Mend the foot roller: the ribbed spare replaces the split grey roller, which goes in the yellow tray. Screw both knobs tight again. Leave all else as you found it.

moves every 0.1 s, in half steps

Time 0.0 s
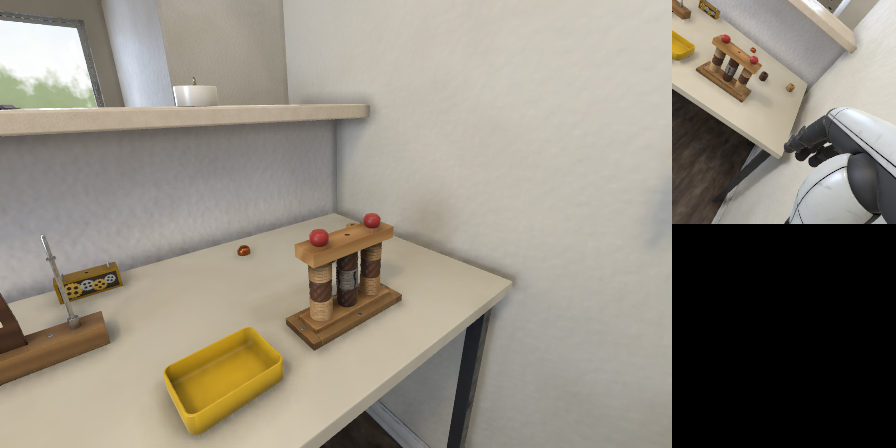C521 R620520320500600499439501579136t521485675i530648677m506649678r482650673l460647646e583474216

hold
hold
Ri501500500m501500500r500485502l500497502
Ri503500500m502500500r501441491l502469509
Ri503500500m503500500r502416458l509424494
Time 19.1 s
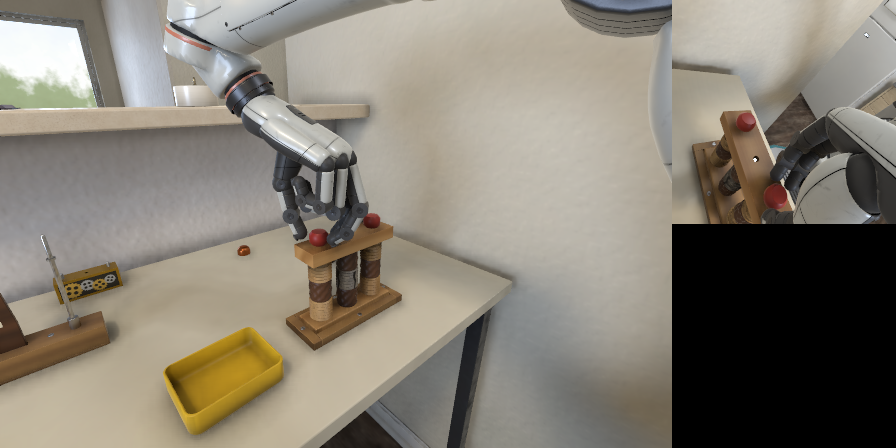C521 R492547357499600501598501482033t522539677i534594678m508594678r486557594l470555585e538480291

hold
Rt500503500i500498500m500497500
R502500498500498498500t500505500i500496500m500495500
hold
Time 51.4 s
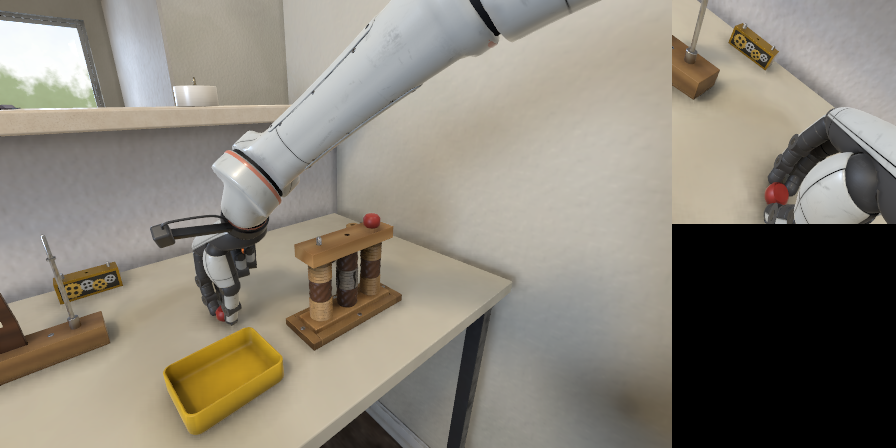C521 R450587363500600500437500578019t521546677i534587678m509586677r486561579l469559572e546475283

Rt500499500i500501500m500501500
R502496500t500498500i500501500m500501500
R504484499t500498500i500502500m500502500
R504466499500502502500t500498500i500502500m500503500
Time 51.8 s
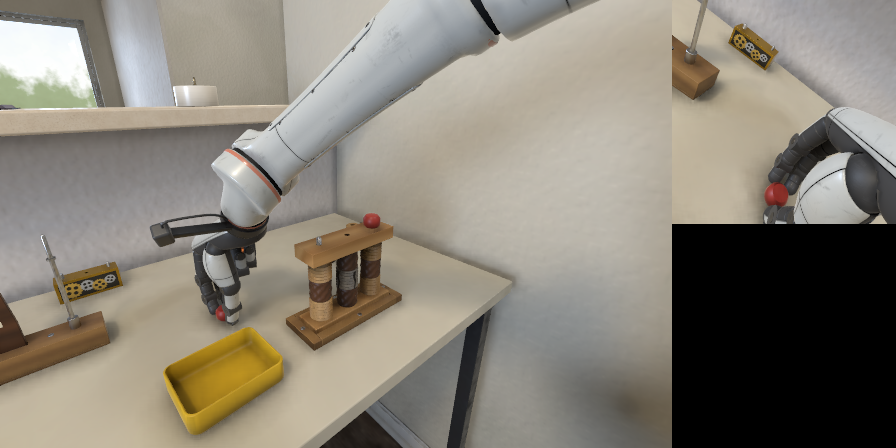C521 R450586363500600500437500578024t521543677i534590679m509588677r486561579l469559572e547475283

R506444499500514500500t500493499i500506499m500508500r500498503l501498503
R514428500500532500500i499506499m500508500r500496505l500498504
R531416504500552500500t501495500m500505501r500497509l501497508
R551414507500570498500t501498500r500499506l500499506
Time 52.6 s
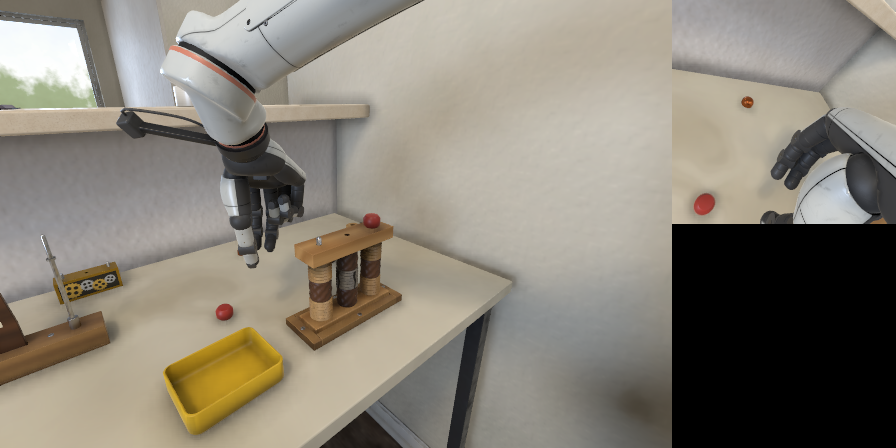C521 R468558366498600500516500599038t521537677i534596678m509596678r486558590l470556581e553472276

R574464513499582496500r500500503l500500503
R574466515498582496500
R574466513498582496500l500500502
R574466513498580496500
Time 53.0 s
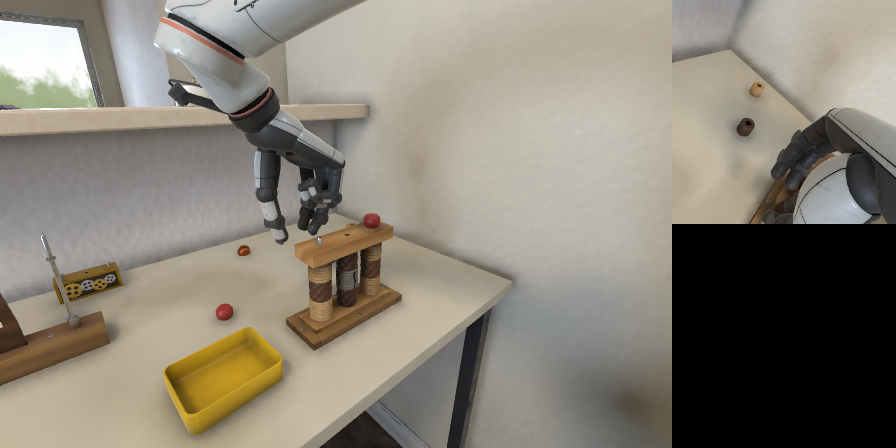C521 R482551369498600501565501576038t521537677i534596678m509596678r486558593l469556584e548474281

R574466513498582496500
R576466514496582497500
R583466516496582497500
R585470515498580498500
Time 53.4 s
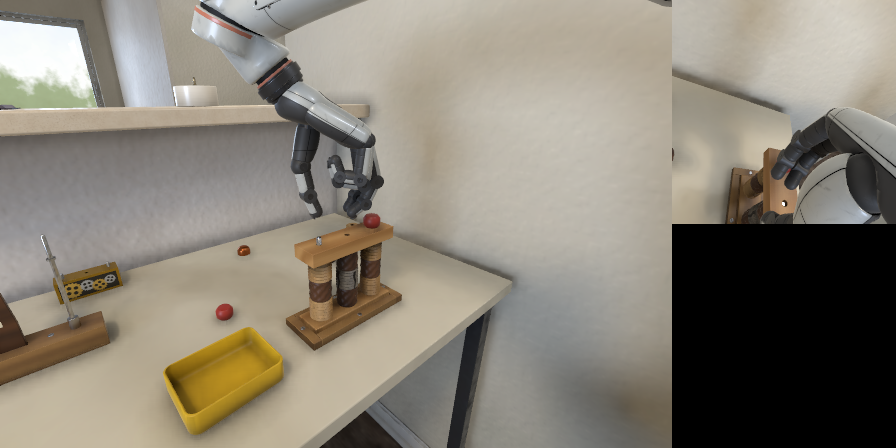C521 R501542373499600501599501516038t521537677i534596678m509596678r486558593l470556585e544477290

R580492514498576498500
R572516513498570498500
R543536509496552497500
R516544502498534498500
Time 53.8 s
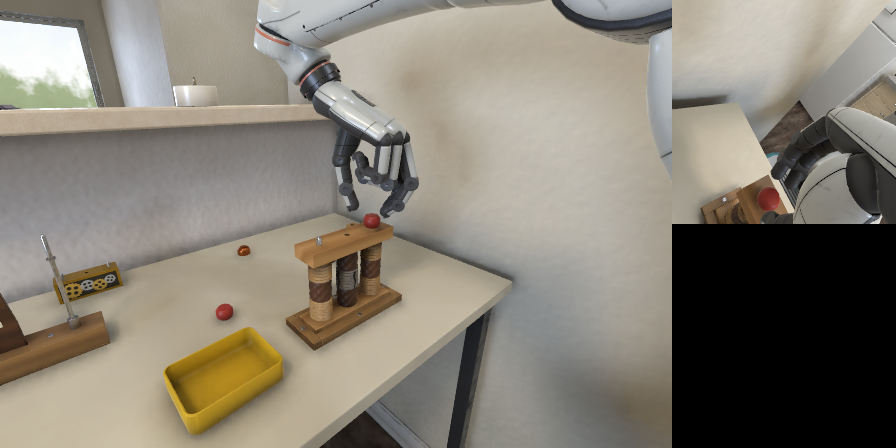C521 R515543375499600500594501467038t521537677i534597678m509596678r486558593l470556585e544481299

R504534499498518498500
hold
hold
hold
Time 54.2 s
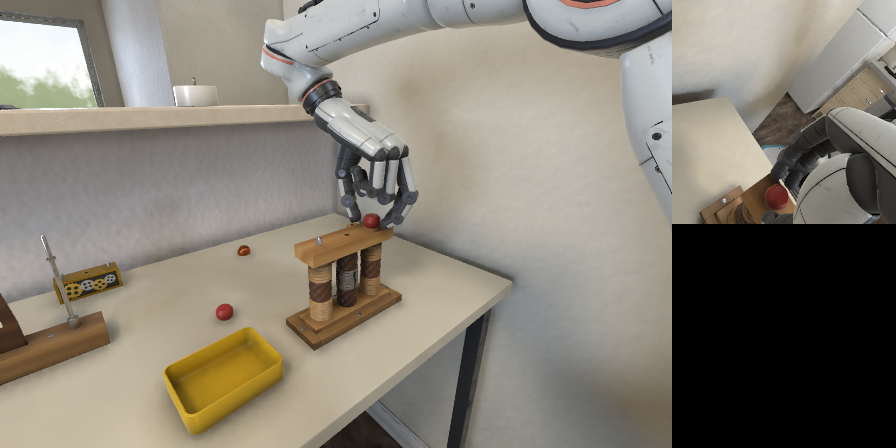C521 R515548375500600500591500460038t521537677i534597678m509596678r486558593l470556585e544482301

Rt500503500i500498500m500496499
R502500498500498500500t500505500i500496500m500494499
R502500498500496500500
Rt500504500i500496500m500496500
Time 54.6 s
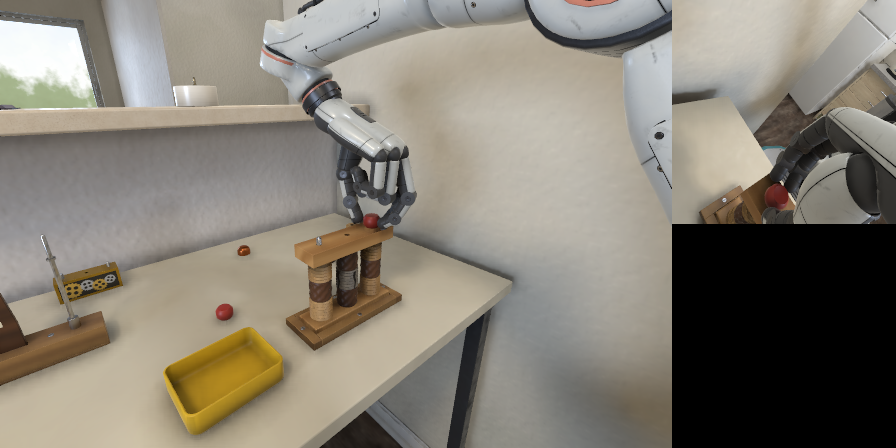C521 R515548375500600499592500461029t522541677i534593678m509590677r486558593l470556585e544482301

R502498498502498500500t500504500i500496500m500496500
R502498498502498500500t500504500i500496500m500496500
R502498498500498500500t500499500i500496500m500496500
R502500498500494500500i500496500m500501500
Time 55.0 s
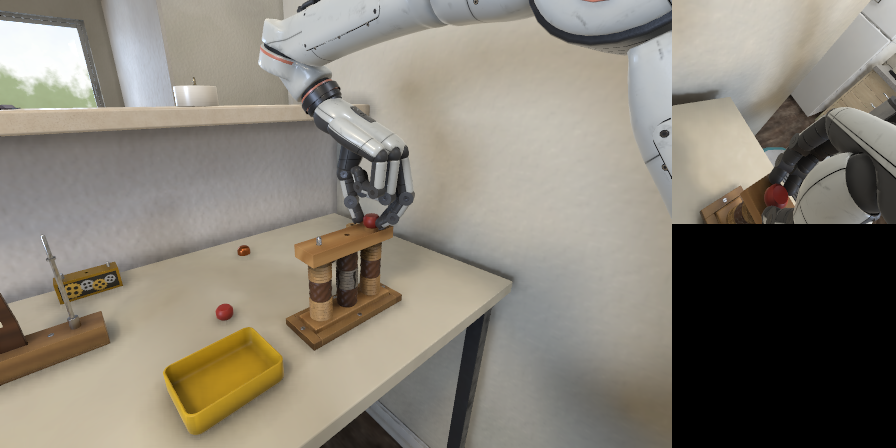C521 R515548375500600500593500463024t522542677i534588678m509587678r486558593l470556585e544481300

R502500498500476500500i500499500
R501498496500454500500t500509498i499498499m500497499r500500499l501500499
R501496496500432500500t501516496i499495498m500493498r500500496l501500496
R501496496502414500500t501522494i499492497m500490496
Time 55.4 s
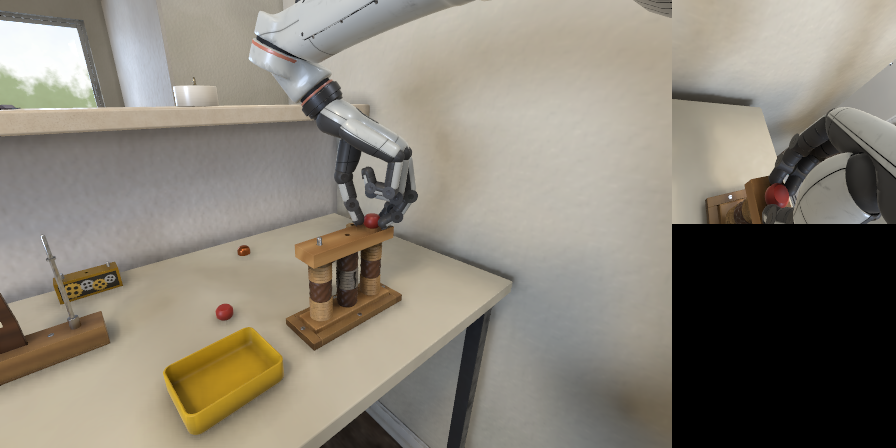C521 R515548375501600499600499502021t522544676i533587678m509586677r486558591l470556582e547477293

R504496498502406502500i499491497r500500496l501501496
R504494498502404502500t500519495r500500496l501501496
R504494499502402500500r500500496
R504494499504402499500r499501496l500501497
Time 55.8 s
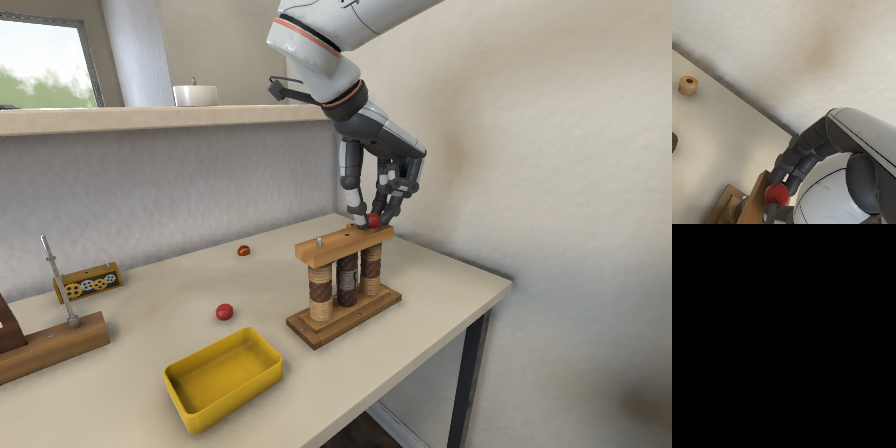C521 R515548375501600498578500562020t523545676i534587677m509586677r486557587l470557578e561470275

R504494499504402501500r499501496l500501497
R504494499502402504500
R504494499502412502500r500501496l500501497
R504494499504428501500
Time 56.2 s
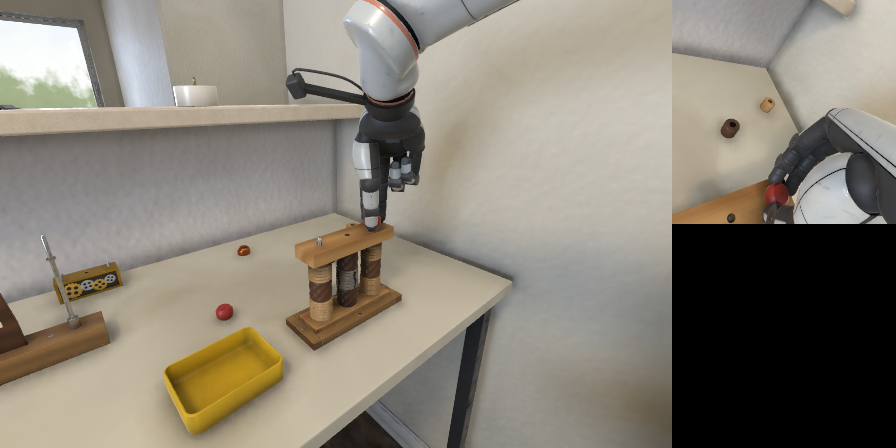C521 R515548375501600498511502599020t523545676i534587677m509586677r486558582l469558574e574469260

R502494500504440503500
R502494500502444504500r500502498l500501499
R502494500502446502500
R502494500502450502500
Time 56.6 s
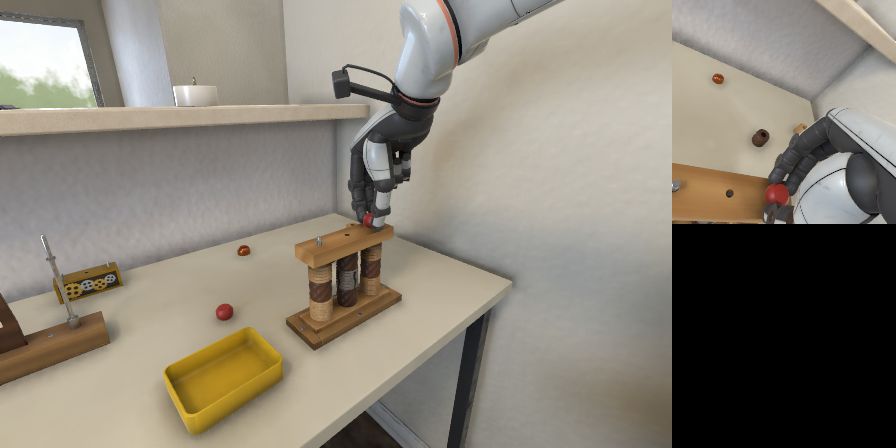C521 R515548375501600499470501595020t522545676i534587677m509586677r486560580l469560573e576470254

R502494500502452504500
R502494502502452504500
R502494502500452502500
R500494502500452502500
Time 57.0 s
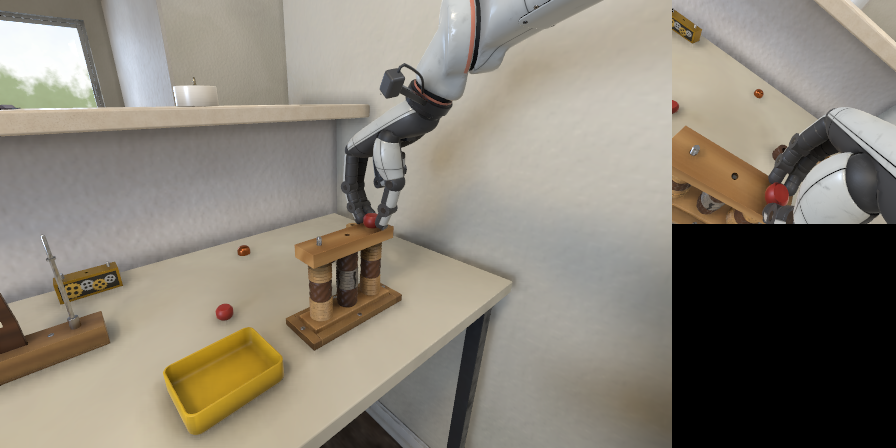C521 R516548375501600500438501578020t522545676i534587677m509586677r486560579l469560573e574470255

R500494500500450502500
R500492500500450502500
R500494500500446502500
R500494502500440502500t499518495r499501500
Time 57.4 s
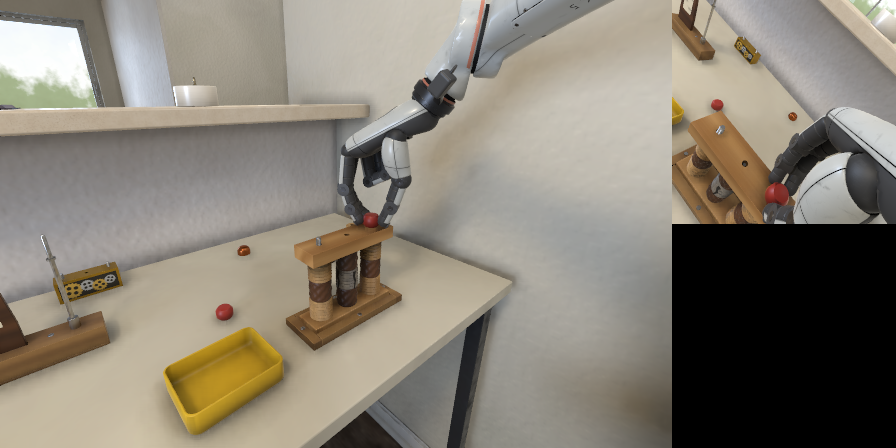C521 R515548375501600501412500547020t522545676i534587677m509586677r486560579l469560572e571469263

R500494502498434502500
R500494500498428500500
R500496500498420500500
R502496500498416500500
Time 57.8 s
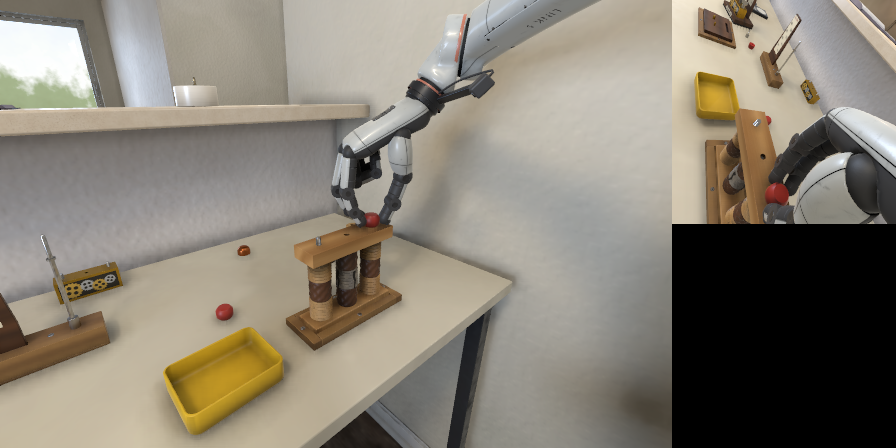C521 R515548375500600502400500491020t522545677i534587677m509586677r485561580l469560573e568470279

R502496500496414501500
R500496498496414499500
R500496498496424499500
R499496496496440499500
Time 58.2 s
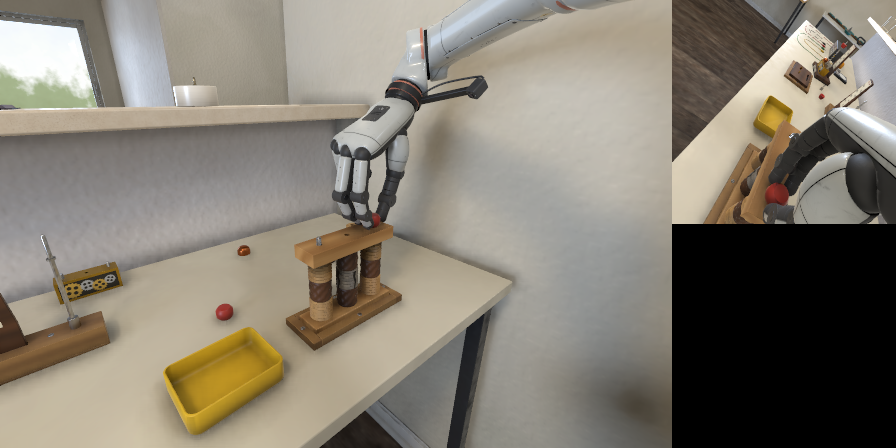C521 R515548376499600502420500441020t522545677i534587677m509586677r485561580l469560573e563476298

R499496496496466499500
hold
R499496496498498498500
R501496496t499513496i499494499m499493498r500501499
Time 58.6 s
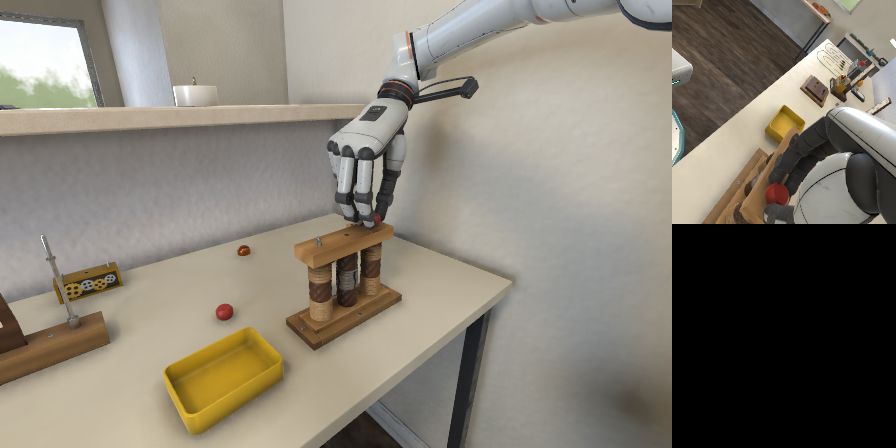C521 R515548375500600500430500429020t522545677i534587677m509586677r485561580l469560573e561479303

hold
Rt499512496i499495498m500494497
Rt500505499i500498499m500498499r500499500
R502494498500504500500t501500500i500501500m501501500
R502494498500520500500t500499500i500502500m500501500
R501494496500540500500t500499500i500502500m500502500
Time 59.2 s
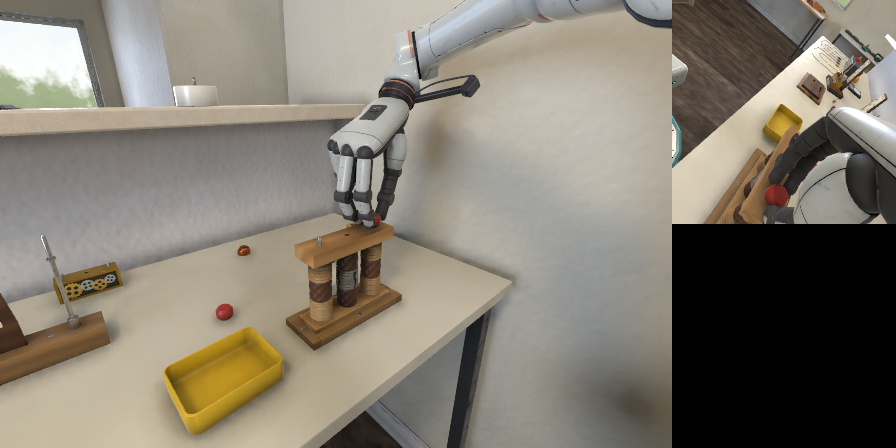C521 R515547375500600500425500434024t521543677i534588678m509588678r486560580l469560572e562478301

R501496496500562500500t500499500i500503500m500502500
R501498496500580500500t501497500i500504500m500504500
R502498498502588502500i500502500
R502496498504588501500i500501500m500503500r500500502l500499502
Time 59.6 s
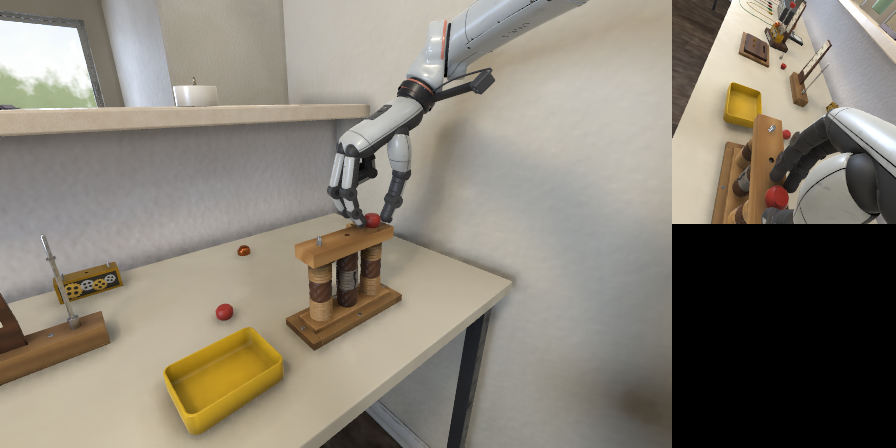C521 R515547375501600498401501483031t522540677i534592678m509591678r486560580l469560572e566472286

R502496498504586501500t500499500i500501500m500502500r500499502l500500504
R502498498504580501500r500498508l500498505
R502498498504570501500t499500500r500498506l501497508
R502498498504566501500r500499504
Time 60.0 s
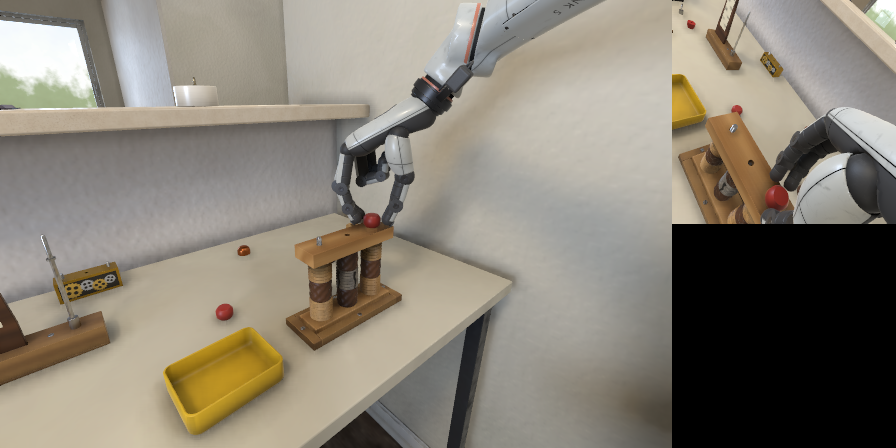C521 R515547375500600498409501541033t522539677i534593678m509593678r486558586l469557579e570469267

R500498498504560499500r500500503l501498504
R500498498504552499500r500500503l501500502
R502498500502550500500l501500502
R502498500502548500500r500500503l501500502
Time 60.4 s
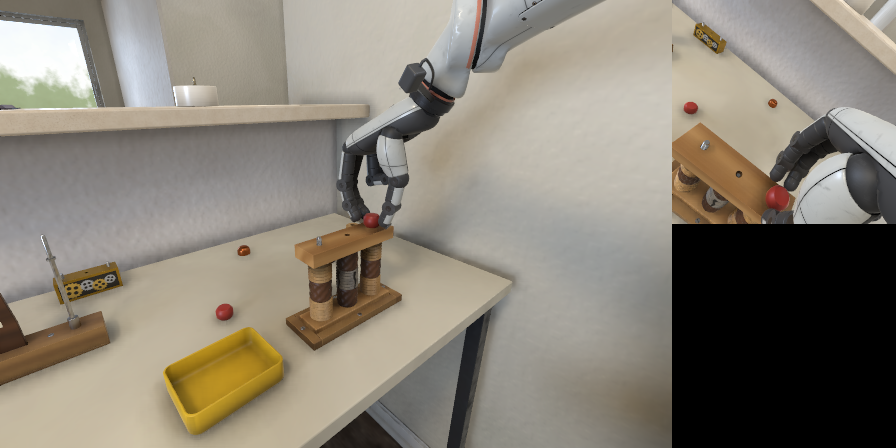C521 R515547375499600499434501575033t521539677i534593678m509593678r486558590l469556583e573469257

R500498500502548498500r500500503
R500500500502548498500
R500500500502548500500r500499502
R500500500502548500500
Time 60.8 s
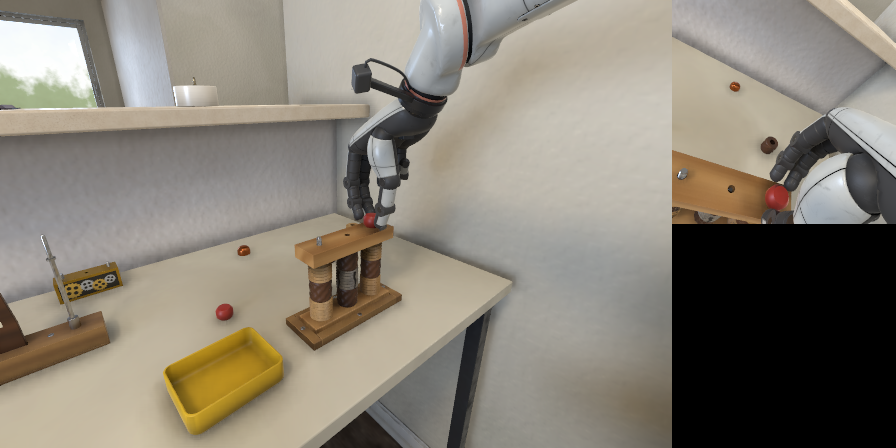C521 R515547375499600499461501592033t521539677i534593678m509593678r486558593l470555585e576470253

R500498500502550498500
R500498500500554498500
R500500502500558498500
R500500502500562498500
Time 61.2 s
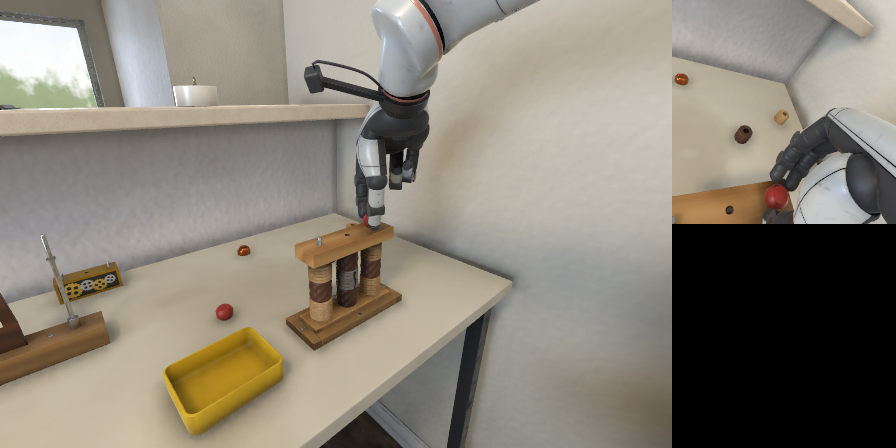C521 R515547375499600500500500600033t521539677i534593678m509593678r486557594l470555585e576470256

R500500502500574498500
R500500502499590496500
R498502502498598496500
R498502500498600498500
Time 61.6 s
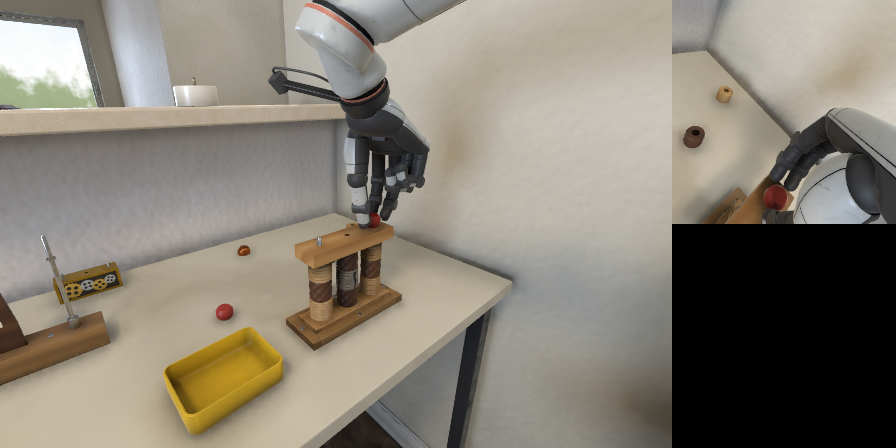C521 R515547375499600501565500576033t521539677i534593678m509593678r486557594l470555585e566469269

R500502500498598498500
R502502500496596499500
R502504500496596499500
R502504500496592499500
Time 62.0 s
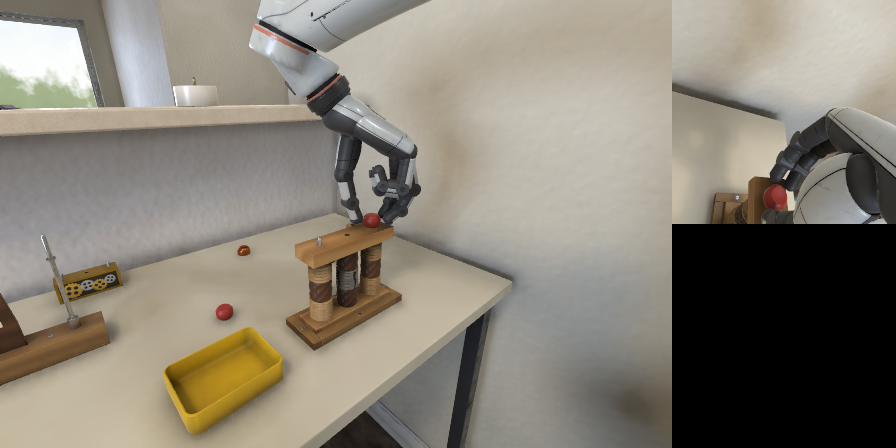C521 R515547375499600502598501521033t521539677i534593678m509593678r486557594l470555585e551474287

R500504500496582499500
R500502500496568501500
R500502498496546501500
R502502500498522500500
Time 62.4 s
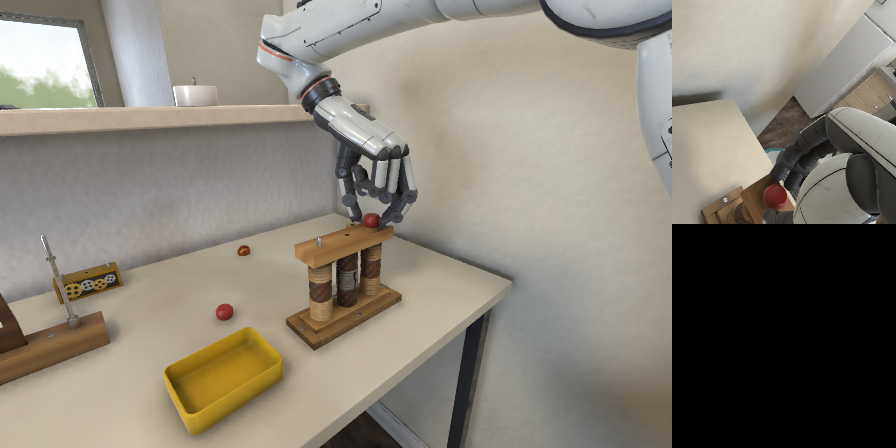C521 R515547375500600501592500462033t521539677i534593678m509593678r486557594l470555585e544481300

hold
hold
hold
R502498498498498500500t500506500i500496501m500495500
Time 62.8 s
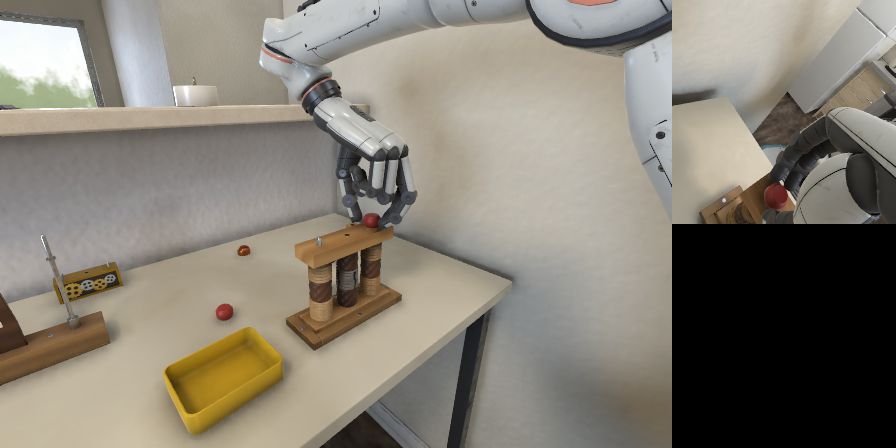C521 R515547375500600500591500460032t521539677i534593678m509593678r486557594l470555585e544482300

hold
R502500498500496500500t500506500i500495500m500495500
Rt500501500i500493500m500495500
Ri500498500m500495500
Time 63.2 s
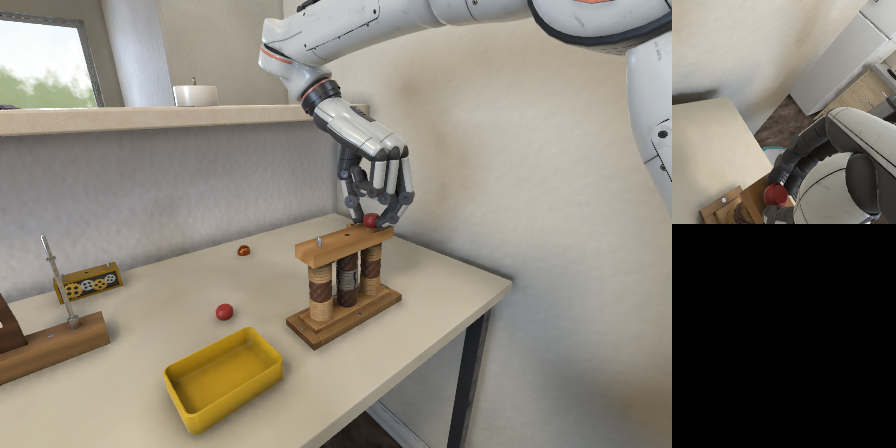C521 R515547375500600500592500462023t521543677i534588679m509587678r486557594l470555585e544481300

R504500498500494500500t500502499i499498499m500499499
R502500498500476500500t501510497i499496498m500498498r500500499l500500499
R502498498500454500500t501516496i499493498m500496498r500500496l501500496
R501496496502432500500t501516496m500495498
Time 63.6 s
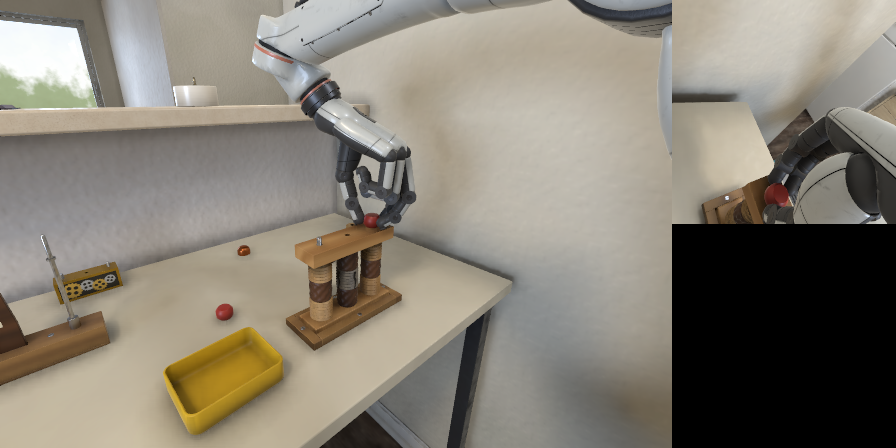C521 R515548375500600499599499485020t522545677i534587678m509586677r486557591l470555582e545479296

R503496496502416500500t501517496i498492498m500494498r500500496l501501496
R504494498502406502500t501518495i498491497m499493497r500500496l501501496
R504494499502402502500r500500496
R504494499502400500500r500501496l500501497
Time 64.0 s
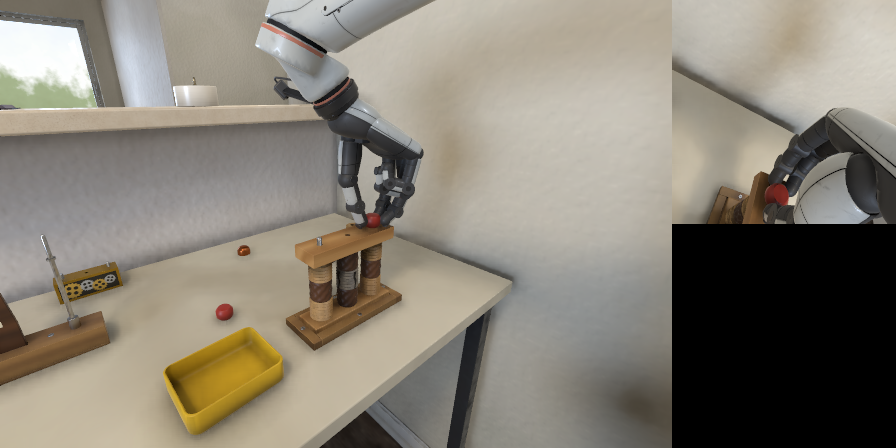C521 R515548375501600499584500554019t522545677i534587678m508585677r486557586l471557578e557472280

R504494499502400500500r500501496l500501497
R504494499502402502500
R504494498504404503500r499501496l500501497
R504492498504412503500
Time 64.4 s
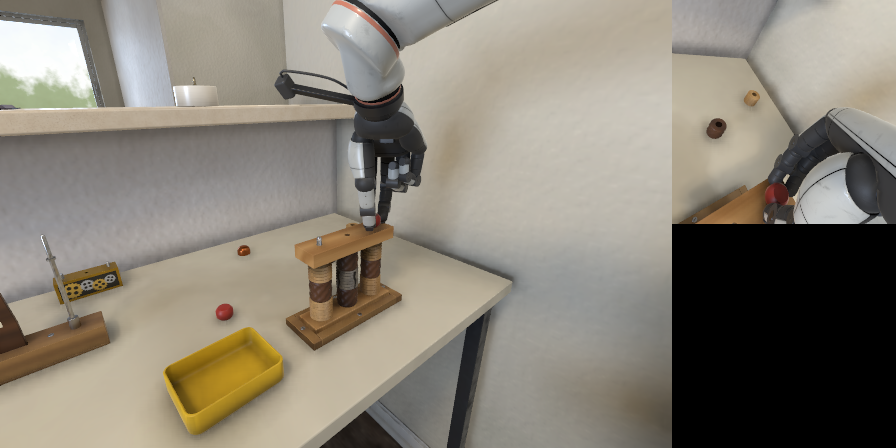C521 R515548375501600498526501596019t522546677i534587678m508586677r486558582l470558574e572469263

R504494499504428503500
R502494500502438502500t500517495r500502499l500501498
R502494500502442502500
R502494500502446504500
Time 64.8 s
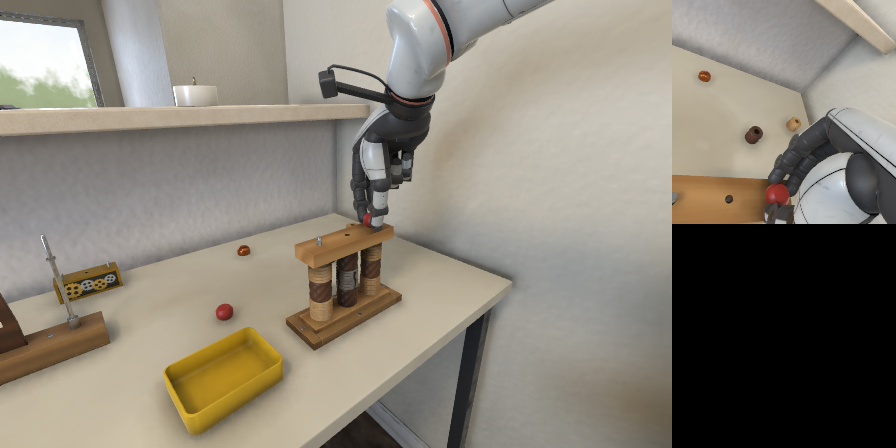C521 R515548375501600499479501598019t521546677i534587678m508586677r486560580l469559572e576470255

R502492500502450504500r499502499
R502494500502452502500
R502494502502452502500
R500494502500452502500
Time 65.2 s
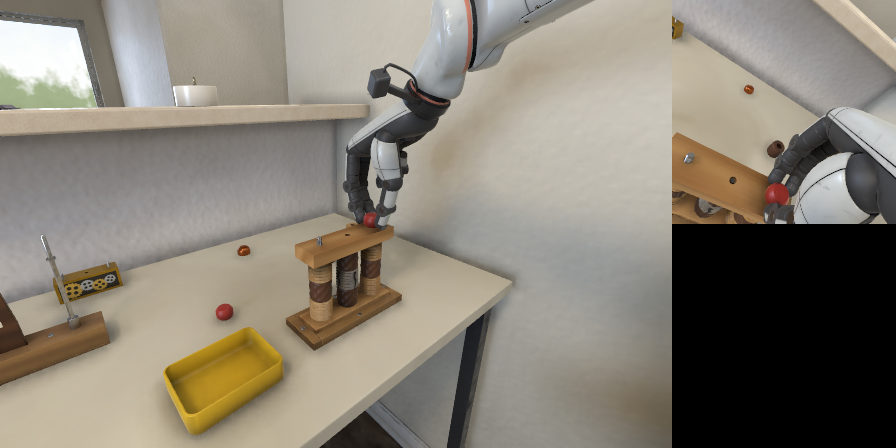C521 R516548375501600500449501586019t521546677i534587678m508586677r485561579l469559572e575470254

R500494502500452502500
R502492500500450502500
R500492500500450502500
R500494502500446502500
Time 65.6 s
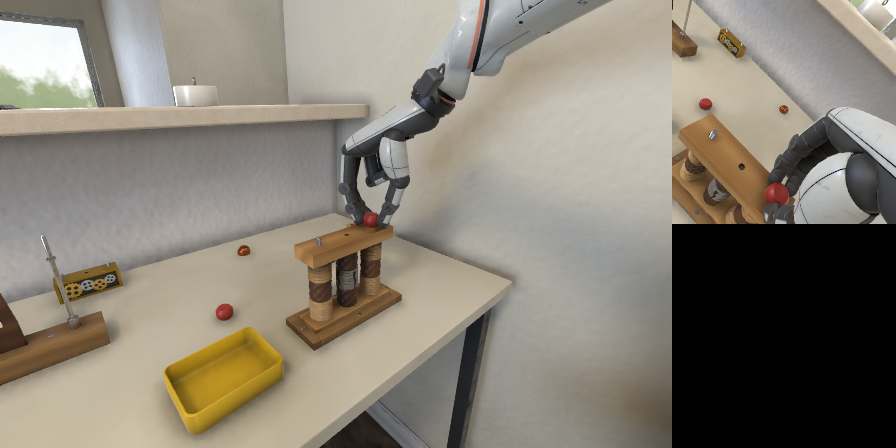C521 R515548375501600501421500561019t521546677i534587678m508586677r485561579l469559572e572469260

R500494502498438502500
R502494500498434502500
R500494500498428500500
R500494500498420500500
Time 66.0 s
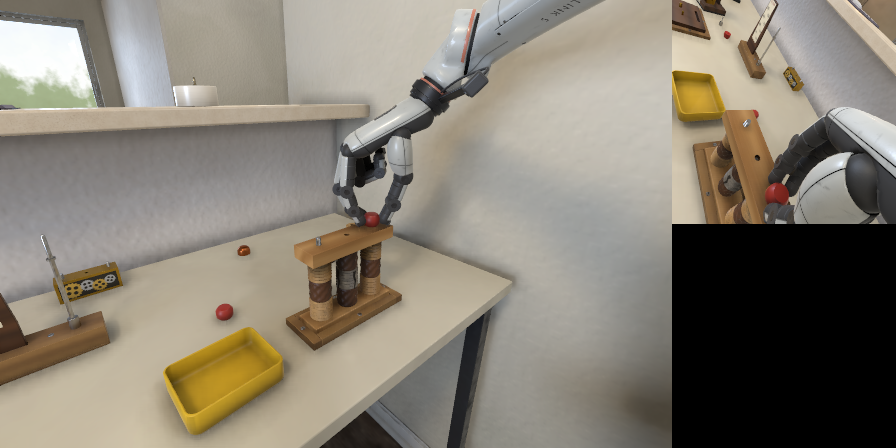C521 R515548375500600501400500508019t521546677i534587678m508586677r485561579l469559572e569470274

R500496500498416500500
R500496500498414500500
R500496498496412499500t499517495
R500496498496424499500
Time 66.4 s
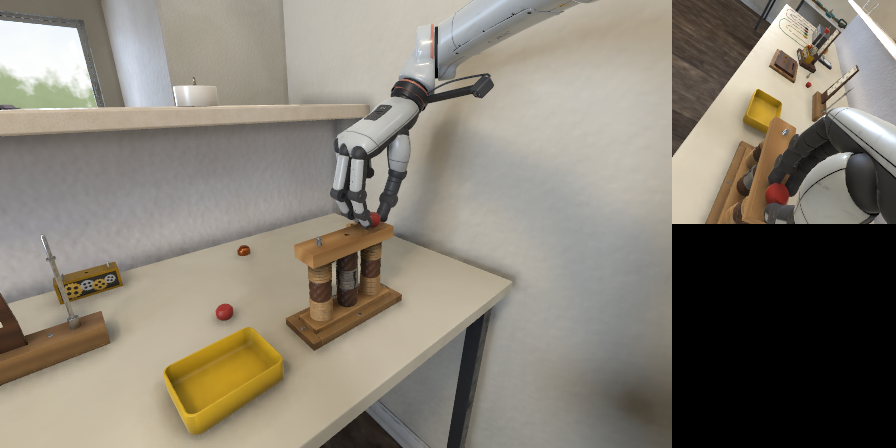C521 R515548375499600502416500446019t521546677i534587678m508586677r485561579l469559572e564475294

R499496496496440499500
R501496496496466499500
R499496496498488498500
Rt501516496m501494498
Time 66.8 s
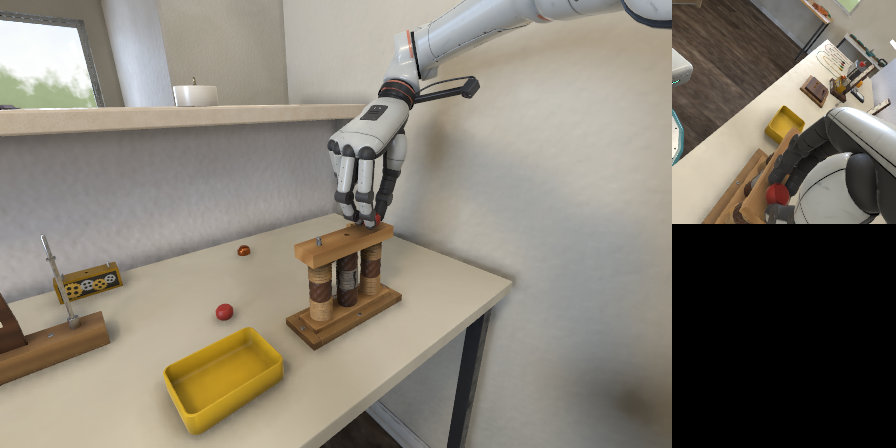C521 R515548375499600501430500429019t520546677i534586678m508586677r485561579l469559572e561478302

R499496496498500498500t500513496i499493498m501495498
Rt500512496
Rt500511497i499495498m500496498
R502496498t500505499i499498499m500498499
R502494498500504500500t500501500i500501500m500501500
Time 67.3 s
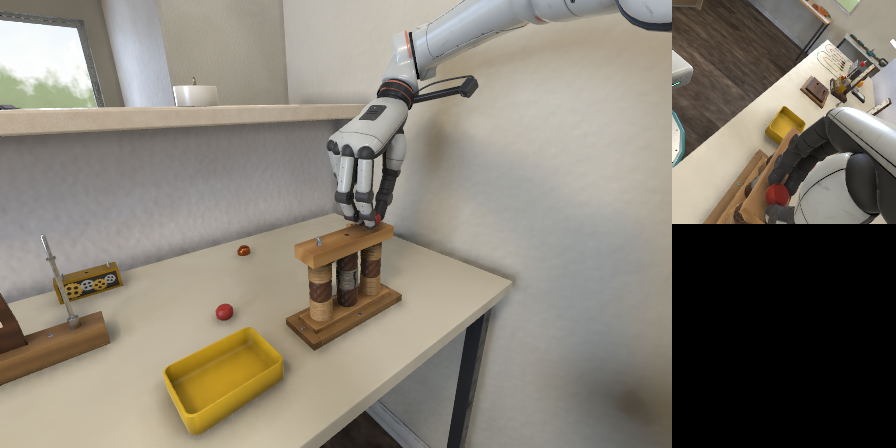C521 R515548375500600500430500429020t520545677i534586678m509586677r485561579l469559572e561479303

R502494498500520500500t500499500i500501500m500501500
R501494496500540500500t500499500i500502500m500502500
R503496496500562500500t501499500i500503500m500502500
R503498496502580500500t501497499i500505500m500504500r500500501l500500501
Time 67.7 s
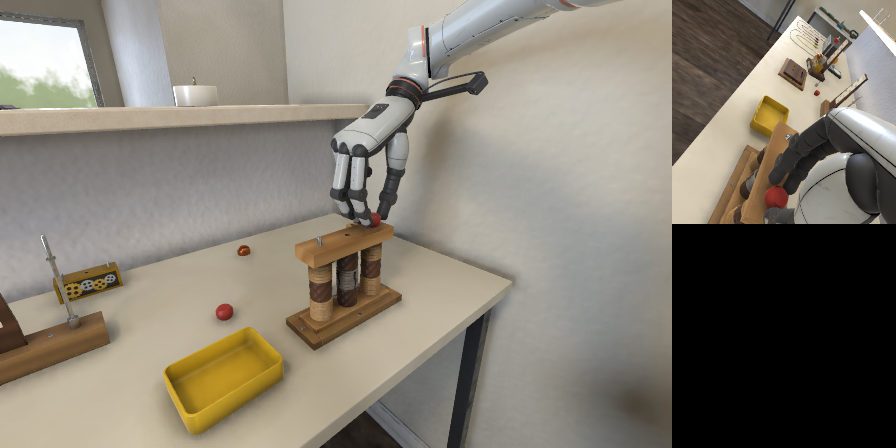C521 R515547375501600499413500451026t519541677i534589678m509589678r485561579l469559572e564475296

R501498496502588502500t502496499i500505500m500505500r500500504l500499502
R499496496502588502500t501497500r500499506l501497507
R502496498504586501500t501499500r500497510l502496507
R502496498504578501500l501498507
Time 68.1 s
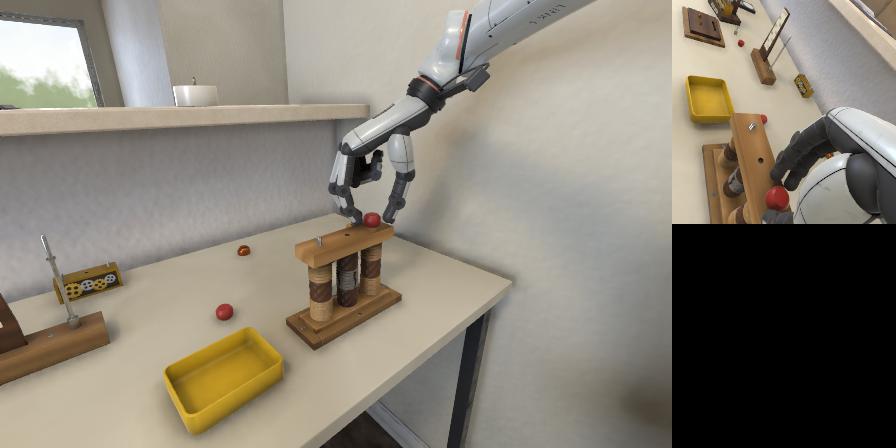C521 R515547374501600498401501515034t521538677i534594678m509594678r486559586l469556578e568470275

R502498498504570501500r500499503l501499505
R500498500504566501500t500501500r500500503l500501504
R500498500504560499500l501500503
R502498498504552499500
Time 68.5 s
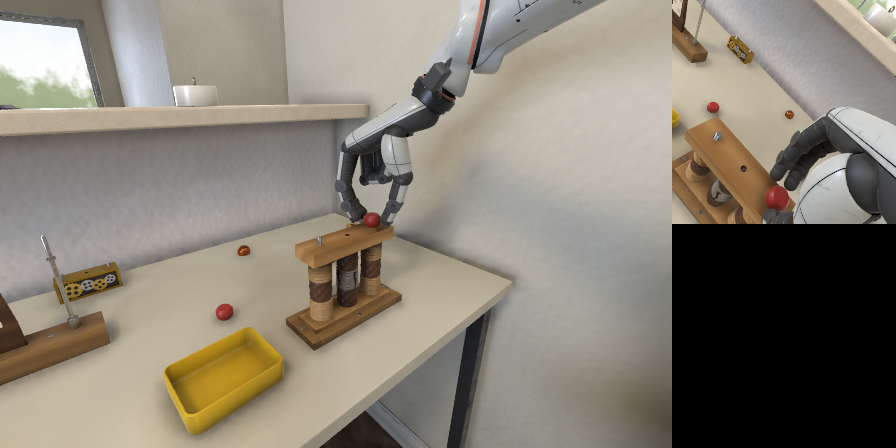C521 R515547375500600499421501561033t521539676i534594678m509594678r486558592l469556584e572469261

R502500498502550500500r500499502
R500498498502550500500
R500498500502548498500
R500498500502548498500
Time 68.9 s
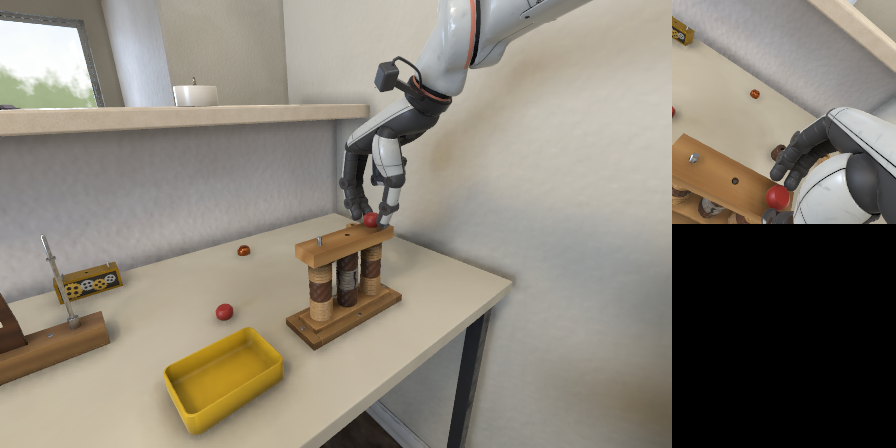C521 R515547374500600499449501586033t521539676i534594678m509594678r486557594l470555584e575470254

R500500500502548500500
R500500500502548500500
R500500500502550498500
R500498500500554498500
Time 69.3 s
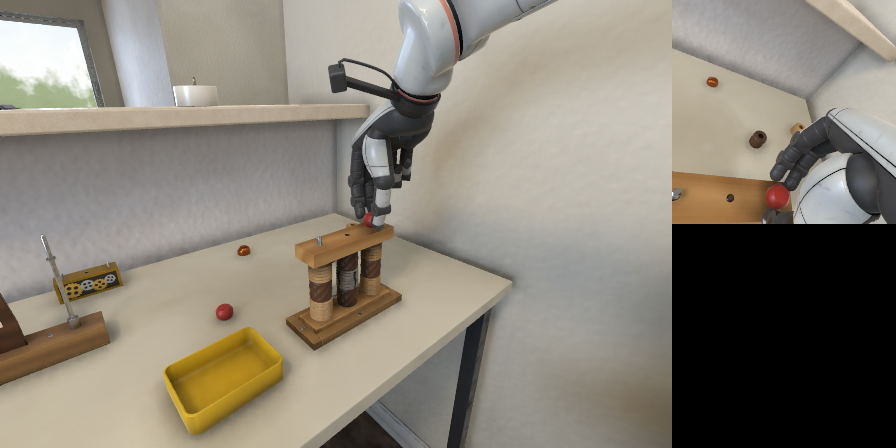C521 R515547374499600500484500599033t521539676i534594678m509594678r486557594l470555584e577470254

R500498502500558498500
R500500502500560498500
R500500502500574498500
R500502502499590496500
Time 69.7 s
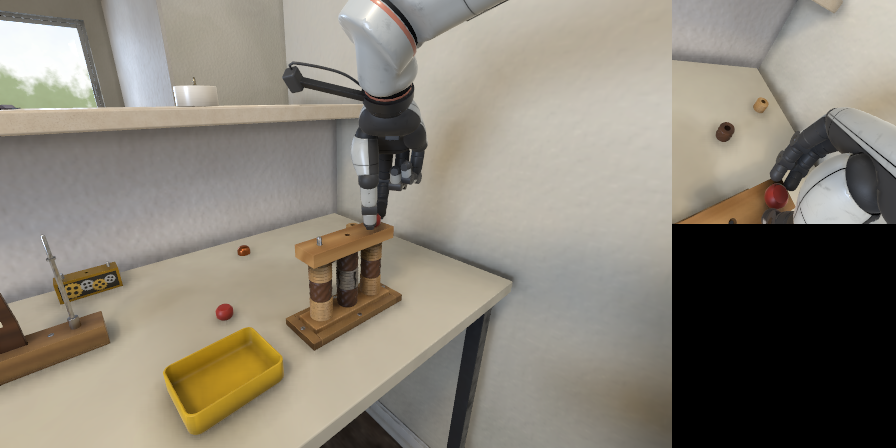C521 R515547375499600500525501597033t521539676i534594678m509594678r486557594l470555584e573469261

R500502502498598496500
R500502502498598498500
R500502502498598498500
R500502500496598499500
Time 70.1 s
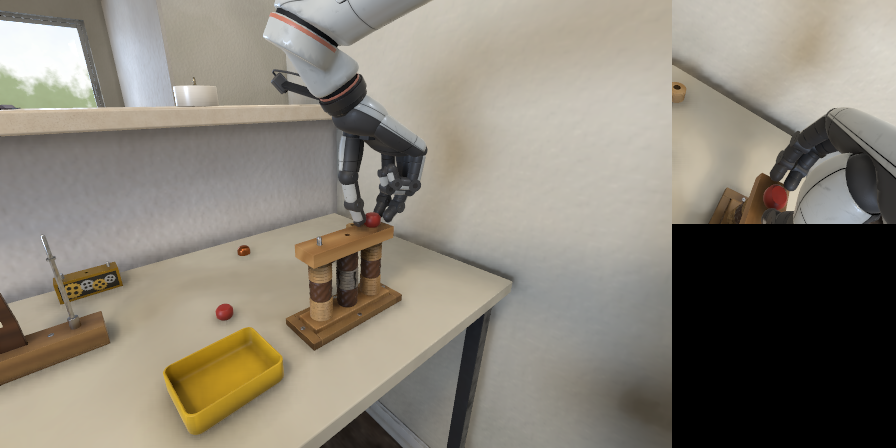C521 R515547375499600501588500547033t521539676i534594678m509594678r486557594l470555584e558471278

R500504500496596499500
R502504500496594499500
R502504500496584499500
R502502500496566501500
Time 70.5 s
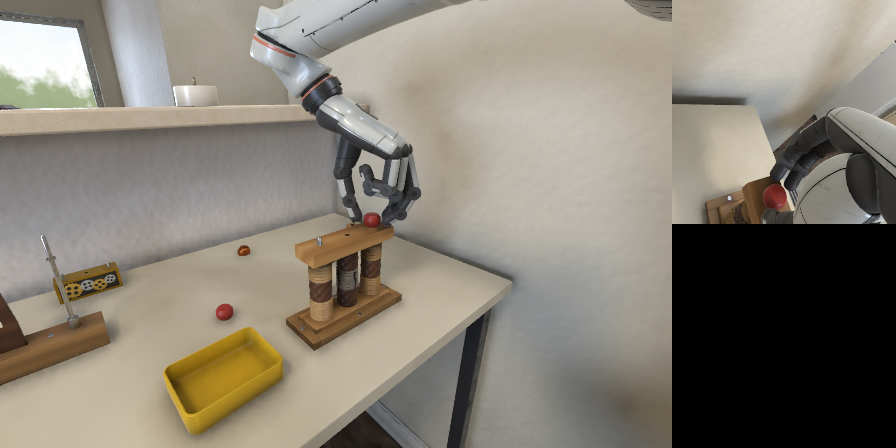C521 R515547375500600501598500479033t521539676i534594678m509594678r486557594l470555584e546479295

R502502498496544501500
R502502498498520500500
hold
hold
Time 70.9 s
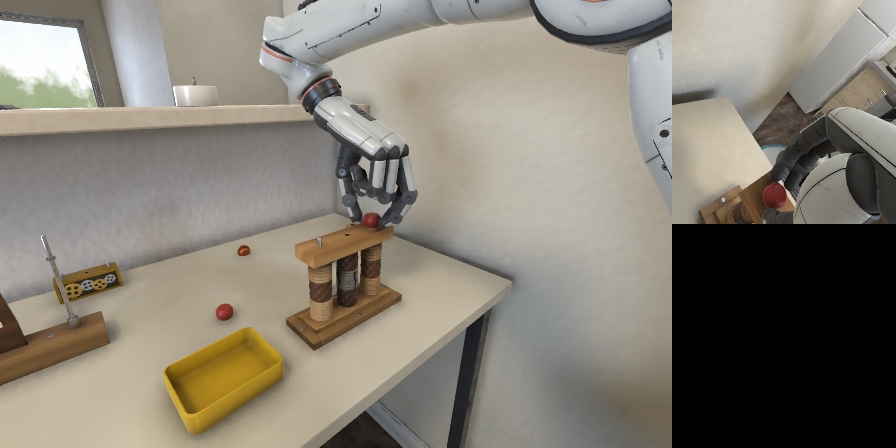C521 R515547375500600500592500460033t521539676i534594678m509594678r486557594l470555584e544481300

hold
Rt500504500i500496500m500495500
R502498500500498500500
R502498500t500504500i500495500m500495500
R502500500500498500500t500504500i500495500m500495500
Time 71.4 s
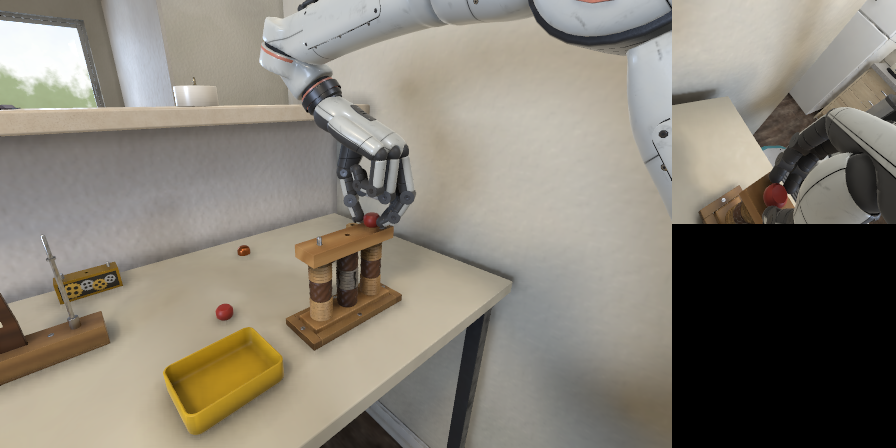C521 R515547375500600500592500461026t521543677i534590678m509589678r486557594l470555584e544481300

R502500500500496500500t500499500i500495500m500495500
R502500498500494500500t500501500i499499500m499500500
R502498498500478500500t501507498i499498499m500498499r500500498l500500499
R501498496500456500500t502515496i499495498m500496497r500500496l501500496
